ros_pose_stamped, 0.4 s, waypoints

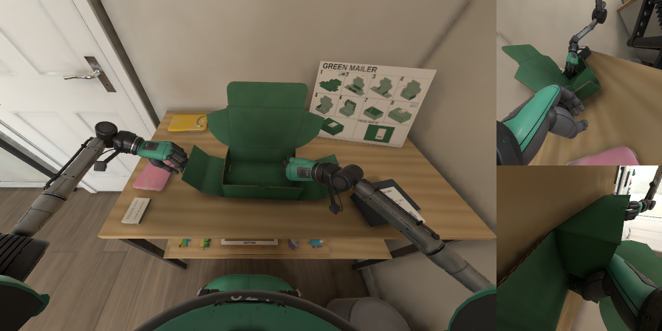R 512 -160 28, 79 -8 -60, -1 99 -14, 0, tips 15 40 123, 20 53 126, 5 51 124, -12 48 120, -28 49 109. L 471 250 57, 0 -36 -93, 2 93 -36, 16, tips 15 -31 125, 21 -63 125, 4 -61 125, -13 -63 122, -28 -66 109. Base. Head 1 45. Camera 121 3 518, 63 1 -77, 1 -100 0
right_pose: {position: {x: 0.5117, y: -0.1601, z: 0.0279}, orientation: {x: -0.034, y: 0.895, z: -0.060, w: 0.441}}
right_gripper: {position: 0.0000}
right_thumb: {thumb_x: 0.0149, thumb_y: 0.0404, thumb_z: 0.1233}
right_index: {index_x: 0.0201, index_y: 0.0532, index_z: 0.1262}
right_middle: {middle_x: 0.0049, middle_y: 0.0509, middle_z: 0.1236}
right_ring: {ring_x: -0.0123, ring_y: 0.0478, ring_z: 0.1204}
right_little: {little_x: -0.0281, little_y: 0.0493, little_z: 0.1093}
left_pose: {position: {x: 0.4712, y: 0.2496, z: 0.0566}, orientation: {x: 0.012, y: 0.983, z: -0.184, w: 0.002}}
left_gripper: {position: 0.0159}
left_thumb: {thumb_x: 0.0151, thumb_y: -0.0310, thumb_z: 0.1246}
left_index: {index_x: 0.0210, index_y: -0.0630, index_z: 0.1254}
left_middle: {middle_x: 0.0038, middle_y: -0.0609, middle_z: 0.1249}
left_ring: {ring_x: -0.0127, ring_y: -0.0633, ring_z: 0.1216}
left_little: {little_x: -0.0279, little_y: -0.0655, little_z: 0.1094}
base: {forward: 0.0000, left: 0.0000, turn_left: 0.000}
head: {pan: 0.012, tilt: 0.789}

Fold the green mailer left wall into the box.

right_pose: {position: {x: 0.5125, y: -0.1623, z: 0.0181}, orientation: {x: -0.035, y: 0.893, z: -0.061, w: 0.445}}
right_thumb: {thumb_x: 0.0198, thumb_y: 0.0726, thumb_z: 0.1058}
right_index: {index_x: 0.0193, index_y: 0.0309, index_z: 0.1158}
right_middle: {middle_x: 0.0050, middle_y: 0.0453, middle_z: 0.1209}
right_ring: {ring_x: -0.0118, ring_y: 0.0451, ring_z: 0.1192}
right_little: {little_x: -0.0280, little_y: 0.0492, little_z: 0.1093}
left_pose: {position: {x: 0.4689, y: 0.1985, z: 0.0893}, orientation: {x: 0.018, y: 0.975, z: -0.221, w: -0.004}}
left_gripper: {position: 0.0339}
left_thumb: {thumb_x: 0.0150, thumb_y: -0.0228, thumb_z: 0.1246}
left_index: {index_x: 0.0210, index_y: -0.0711, index_z: 0.1254}
left_middle: {middle_x: 0.0046, middle_y: -0.0748, middle_z: 0.1252}
left_ring: {ring_x: -0.0127, ring_y: -0.0714, ring_z: 0.1216}
left_little: {little_x: -0.0279, little_y: -0.0736, little_z: 0.1094}
head: {pan: 0.009, tilt: 0.788}
